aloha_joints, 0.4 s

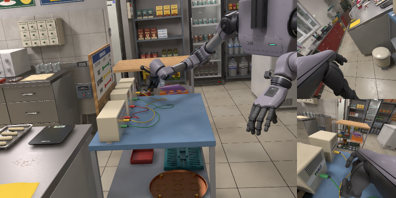R joints -12 53 102 12 -99 150, 355 -652 102, 37 -25 -90, -66 -75 -6, 18, tips 15 23 108, 23 70 109, 5 43 74, -11 40 66, -27 38 59. L joints 3 52 129 -139 84 -150, 412 289 186, 0 0 -100, -100 0 0, 96, tips 15 12 123, 26 -105 124, 5 -106 125, -16 -106 122, -40 -102 103. Torso joints 527. Base. Camera 1168 897 596, -45 -84 -30, -87 49 -9
[0.053, 0.912, 2.258, -2.420, 1.462, -2.613, 1.00, 0.015, 0.012, 0.123, 0.026, -0.105, 0.124, 0.005, -0.106, 0.125, -0.016, -0.106, 0.122, -0.040, -0.102, 0.103, -0.218, 0.927, 1.789, 0.215, -1.723, 2.609, 0.19, 0.015, 0.023, 0.108, 0.023, 0.070, 0.109, 0.005, 0.043, 0.074, -0.011, 0.040, 0.066, -0.027, 0.038, 0.059, 0.527, 0.000, 0.000, 0.000]

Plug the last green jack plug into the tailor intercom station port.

[0.053, 0.911, 2.258, -2.420, 1.462, -2.613, 1.00, 0.015, 0.012, 0.123, 0.026, -0.105, 0.124, 0.005, -0.106, 0.125, -0.016, -0.106, 0.122, -0.040, -0.102, 0.103, -0.388, 0.980, 2.074, 0.218, -1.776, 2.671, 0.33, 0.016, 0.015, 0.109, 0.024, 0.078, 0.110, 0.005, 0.043, 0.074, -0.012, 0.040, 0.066, -0.027, 0.038, 0.059, 0.527, 0.000, 0.000, 0.000]
